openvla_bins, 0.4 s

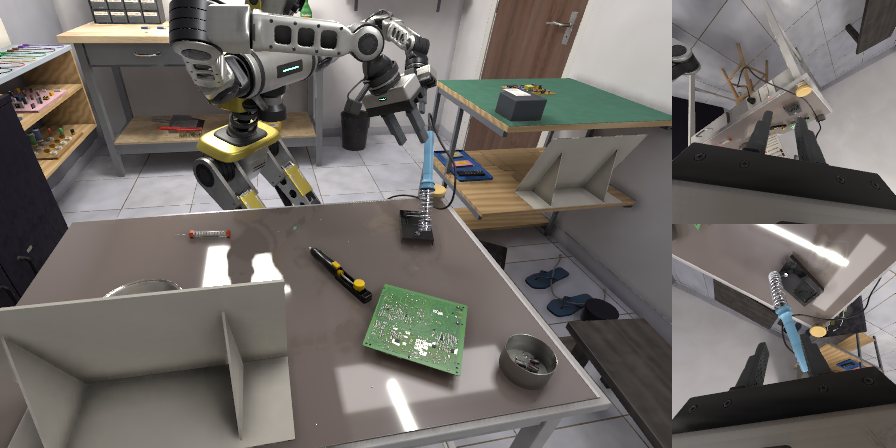R 156 -179 777, 51 69 51, -66 -8 75, 45. L 233 -332 1110, -6 98 -18, 77 -7 -63, 32. Base. Camera 1242, 3 -82 -57

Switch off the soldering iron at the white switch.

107 131 167 81 106 113 104 128 128 128 128 128 128 75 128 128 128
